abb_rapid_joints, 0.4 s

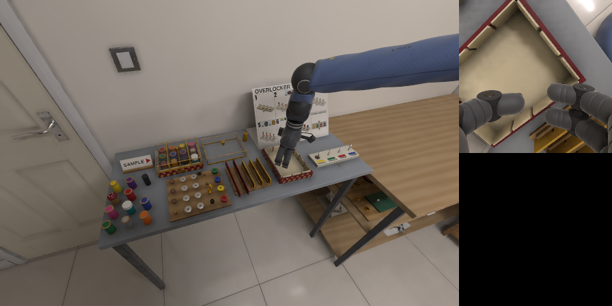R joints 110 36 -119 110 -68 8 6, 727 -192 74, 1 0 -100, -91 41 -1, 23, tips 0 -24 159, 15 22 160, -15 22 160. Torso joints 659. Base. Head 4 43. Camera 139 0 659, 72 6 -69, 7 -100 0
MoveAbsJ [109.5,36.0,-119.4,109.8,-68.3,8.3,5.7], vmax, fine, tool0;
g_MoveTo 23.2;
Set_thumb [0.0,-23.7,158.7];
Set_index [15.2,22.0,160.4];
Set_middle [-15.2,22.0,160.0];
Set_torso [658.5];
Set_base [0.0,0.0,0.0];
Set_head [4.2,43.3];

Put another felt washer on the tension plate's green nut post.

MoveAbsJ [108.1,29.0,-115.9,113.8,-68.0,7.7,16.4], vmax, fine, tool0;
Set_thumb [0.0,-23.1,158.8];
Set_index [15.2,22.2,160.3];
Set_middle [-15.2,21.4,160.1];
Set_head [4.1,43.2];
